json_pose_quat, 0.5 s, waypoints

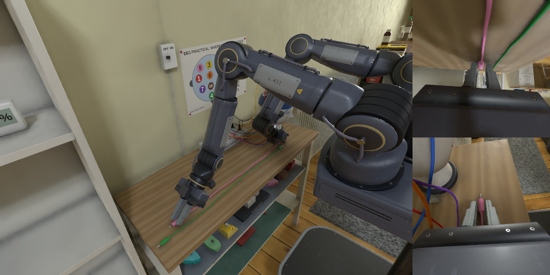R 427 -136 18, -1 -75 -67, -100 2 0, 18. L 432 500 18, 1 74 -67, -100 2 0, 18. Base. Camera -1 703 577, 66 -56 -50, -68 -73 -9
{"right": {"position": [0.427, -0.136, 0.018], "rotation": [0.291, 0.639, -0.652, 0.287], "gripper": 0.018}, "left": {"position": [0.432, 0.500, 0.018], "rotation": [0.290, -0.639, 0.652, 0.287], "gripper": 0.018}, "base": [0.000, 0.000, 0.000]}

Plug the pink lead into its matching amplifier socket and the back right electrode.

{"right": {"position": [0.428, -0.139, 0.016], "rotation": [0.290, 0.639, -0.652, 0.287], "gripper": 0.000}, "left": {"position": [0.433, 0.502, 0.016], "rotation": [0.292, -0.641, 0.651, 0.284], "gripper": 0.000}}
